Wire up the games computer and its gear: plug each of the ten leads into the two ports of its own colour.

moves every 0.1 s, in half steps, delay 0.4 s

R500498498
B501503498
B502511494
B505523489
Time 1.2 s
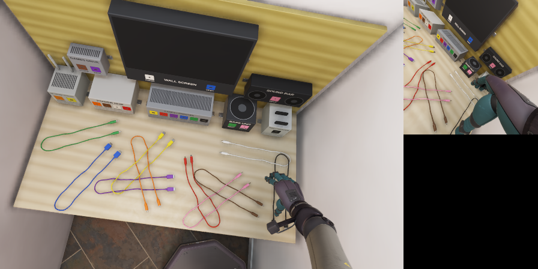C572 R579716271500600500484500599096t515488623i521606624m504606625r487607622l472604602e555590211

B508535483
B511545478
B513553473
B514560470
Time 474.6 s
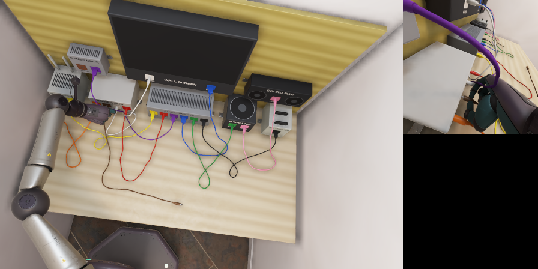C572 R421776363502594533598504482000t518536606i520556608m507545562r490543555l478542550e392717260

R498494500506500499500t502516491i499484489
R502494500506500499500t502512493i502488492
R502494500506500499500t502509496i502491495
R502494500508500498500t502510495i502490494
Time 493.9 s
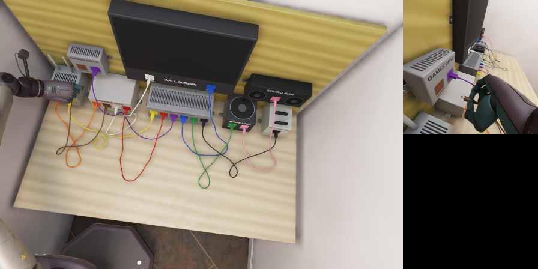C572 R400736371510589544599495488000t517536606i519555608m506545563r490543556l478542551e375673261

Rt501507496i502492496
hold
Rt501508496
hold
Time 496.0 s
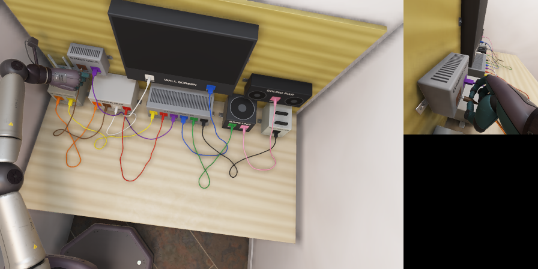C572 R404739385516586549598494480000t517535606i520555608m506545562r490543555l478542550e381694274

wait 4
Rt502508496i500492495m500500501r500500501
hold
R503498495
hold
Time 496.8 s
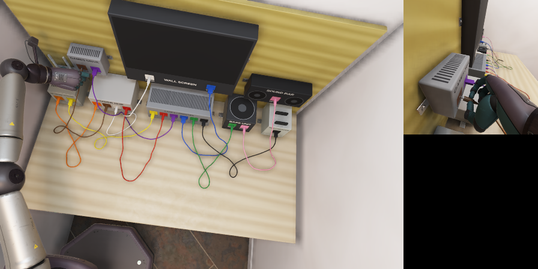C572 R404738385516586549598494480000t517535606i520555608m506545562r490543555l478542550e381695275

hold
hold
R503498495498498500500
R503498497496496501500
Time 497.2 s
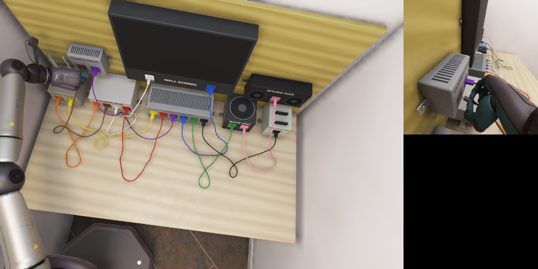C572 R404739385515586549598494480000t518535606i519555608m506545563r490543556l478542551e381695275

R502496498496494501500
R502496498496494501500
R502496498496494501500
R502496498495494503500
R503496497495494503500
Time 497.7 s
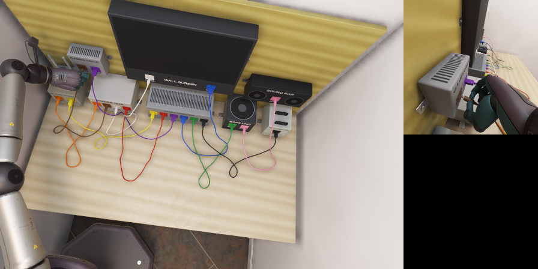C572 R404739385515586549598494481000t518535606i519555608m506545563r490543556l478542551e381694275

R503496497495494503500
R502496498496494501500
R502496498496494501500
R502496498494494501500
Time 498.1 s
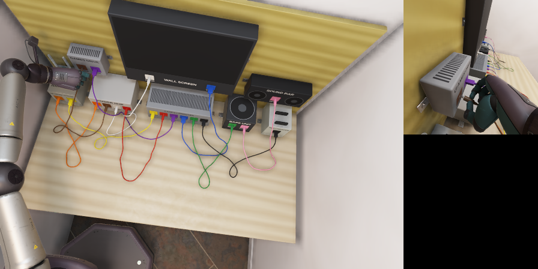C572 R404738385513587547599494484000t518535606i519555608m506545563r490543556l478542551e382693274

R502496500
R502496502496496501500
R503498503496496501500
R503496503500496500500
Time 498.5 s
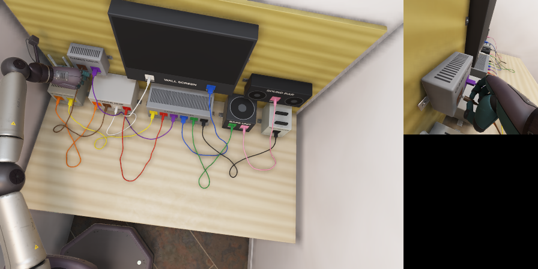C572 R404738385510589545599494488000t518535606i519555608m506545563r490543556l478542551e383692274

R503496503504498501500
R503494503510500500500
R502492502512500499500
R502492502512500499500t501509496
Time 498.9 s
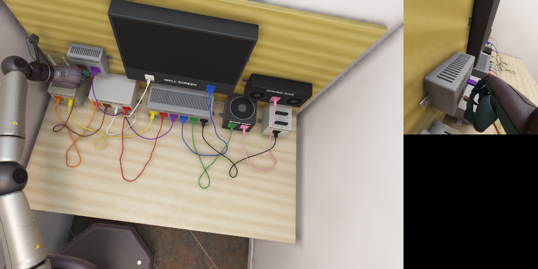C572 R404738385509590543599495491000t518535606i519555608m506545563r490543556l478542551e384694275

R502492500510500500500t501511494i502490493
Rt502513493i503488492
Rt502514492i503486491
Rt503516491i504485490
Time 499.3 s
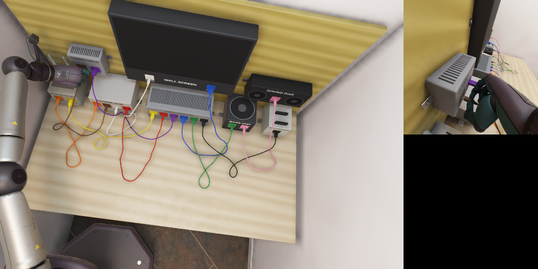C572 R404737386509589546599495491000t518535606i519555608m506545563r490543556l478542551e383692275

Rt503518489i504483488
hold
hold
R502498498
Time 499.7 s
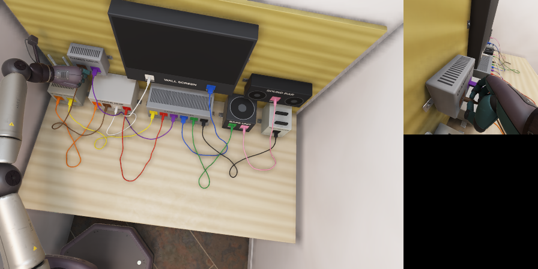C572 R404737387509586549599495491000t517535606i519556608m506545563r490543556l478542551e382689273

hold
hold
hold
hold
R502498500502500500500t502516491i503484489
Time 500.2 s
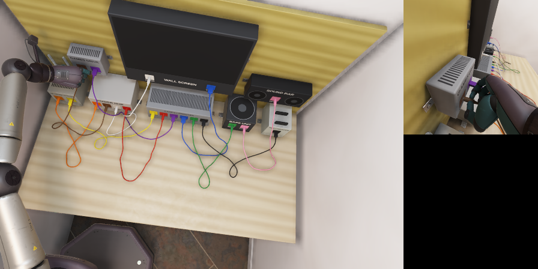C572 R404737387509586549599495491000t518536606i519556608m506545563r490543556l478542551e382689273

R501498504t502511494i503488493m500500499r499500499
R500498508502502500500t502508495i502491494
R500498510t502510494i503489493
R500500510502504500500t502512493i503487491
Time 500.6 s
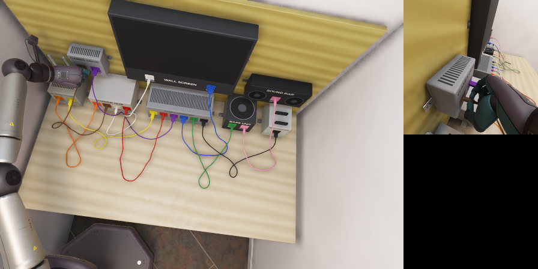C572 R404737387509586549599495491000t518536606i519556608m506545563r490543556l478542551e382690273

R500500510t502514492i503486490
Rt503516491i504484489
R502500508502500502500t503517491i504483488m500500501
Rt504517490
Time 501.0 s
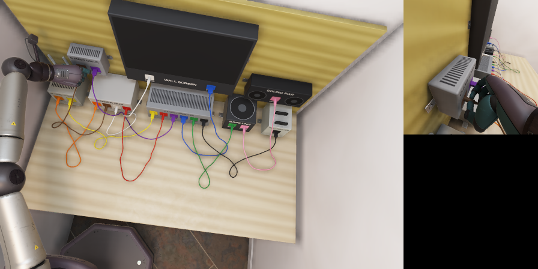C572 R404737388510586550599495490000t517535606i518556608m506545562r489543555l478542551e383692274

hold
hold
R502500502t503513493i503486491
R502498500t501505498i501495498
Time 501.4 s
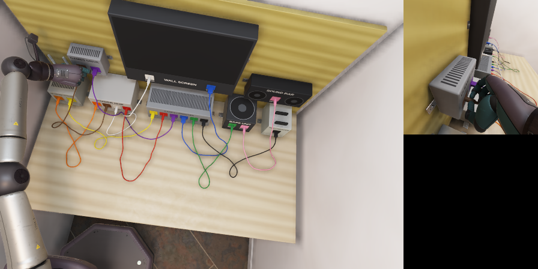C572 R404737388510586551599495488000t516536605i518556608m506545562r489543555l478542550e384696276

Rt500499500i500501500
R502498498t500496501i500503500
Rt500494501i499504500
Rt500496501
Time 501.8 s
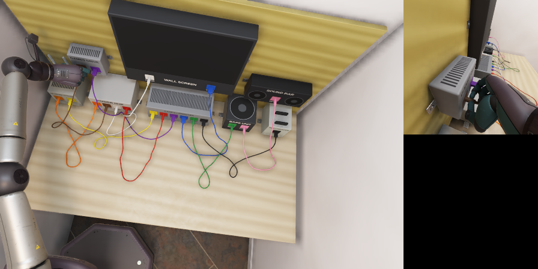C572 R404737388510585551599496488000t516536605i518556608m506545563r489543555l478542550e384695276

R503498493t500500499i499503500r500500501
R502494491t501501500m500499505r500499502l500499501
R501486487m500498507r500498506l501498505
R500476480m500498508r500499504l501497505
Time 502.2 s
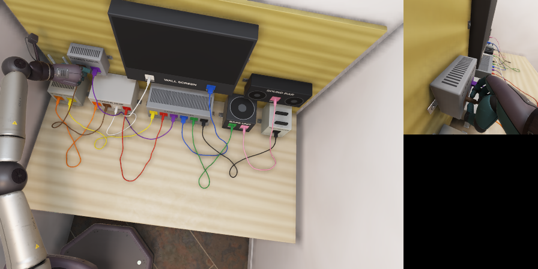C572 R404737389510585551599495489006t516531606i518560608m506545563r489543555l478542550e383694275

R497470466t501499500m500500506r500498506l501499506
R495468448r500499505
R493472424i500500499l500501503
R490474402t500494500i500506499m500500502l500500502
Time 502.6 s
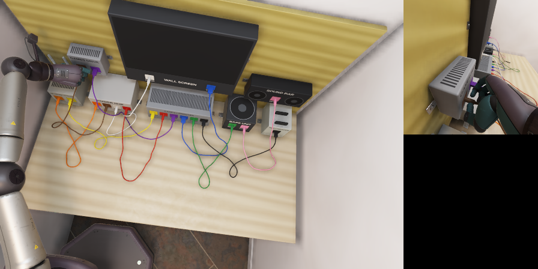C572 R404736388510585551599495488005t517532606i518562608m506543568r490542559l478540554e383692274

R489474386t499488501i498514499r500500501
R491474377498498500500t498489502e480392402
R497476374496494501500t498491501i499508500e494398397
R503476374496490501500e508402396
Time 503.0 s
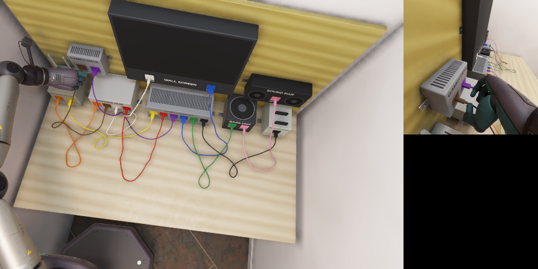C572 R402731380510585551599496489007t517531606i518563608m506544573r490540565l478540559e379681268

R511478373494484501500
R519478375493478504500t501499499
R528478375489472505500
R532478378489468505500
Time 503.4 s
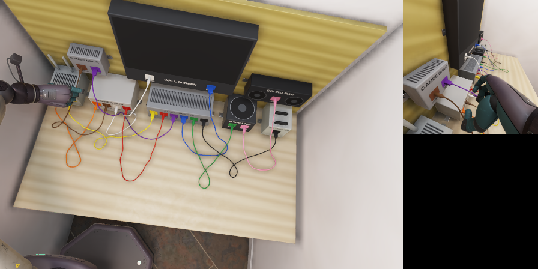C572 R401727361509586551599496491026t516518607i516576607m506543574r490540566l478539559e375663252

R534480386488468503500
R532482397488468503500
R525486419490474502500
R520488440492482502500
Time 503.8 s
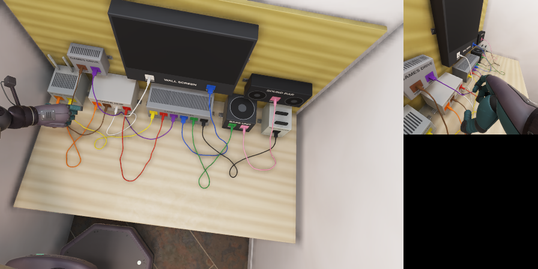C572 R403724341501588548600497503028t516517607i516577607m506543574r490540566l478539559e379648234

R511492465496490501500
R506496482
hold
hold
